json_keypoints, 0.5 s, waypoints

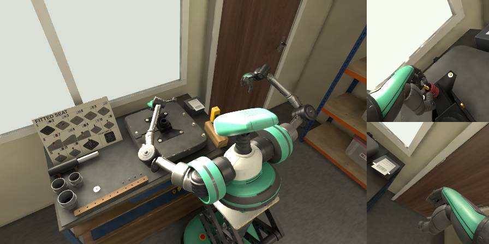R 497 -418 1051, 2 -14 -99, 99 -13 4, 55, tips 15 12 125, 21 82 126, 4 82 126, -13 83 122, -28 85 109. L 725 120 900, 9 0 -100, -99 15 -8, 14, tips 17 -26 107, 17 -66 108, 7 -44 67, -10 -41 60, -21 -41 54. Base. Camera -296 558 1914, 60 -38 -71, -52 -85 2
{"right": {"points": [494.2, -401.3, 1170.3, 459.6, -412.9, 1049.9, 534.1, -423.0, 1053.0], "thumb": [14.9, 11.9, 124.6], "index": [20.9, 82.3, 125.6], "middle": [3.8, 82.1, 125.7], "ring": [-12.5, 82.6, 121.6], "little": [-27.7, 84.7, 109.4]}, "left": {"points": [714.3, 120.0, 1019.9, 707.8, 122.5, 898.9, 741.2, 117.4, 901.7], "thumb": [16.9, -26.2, 106.7], "index": [17.3, -66.0, 108.2], "middle": [6.6, -44.1, 67.5], "ring": [-9.8, -41.5, 60.2], "little": [-21.2, -40.8, 54.4]}, "base": [0.0, 0.0, 0.000]}

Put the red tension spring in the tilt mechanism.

{"right": {"points": [494.1, -401.4, 1170.4, 459.4, -413.0, 1050.0, 534.2, -423.1, 1053.1], "thumb": [15.0, 11.7, 124.6], "index": [20.8, 82.5, 125.6], "middle": [3.8, 82.3, 125.7], "ring": [-12.5, 82.8, 121.6], "little": [-27.6, 84.7, 109.4]}, "left": {"points": [707.1, 133.0, 1051.3, 698.5, 135.8, 930.2, 736.1, 130.0, 933.4], "thumb": [16.4, -21.8, 106.7], "index": [16.8, -70.8, 108.3], "middle": [6.6, -44.1, 69.5], "ring": [-9.8, -41.0, 61.7], "little": [-21.0, -40.4, 55.5]}}
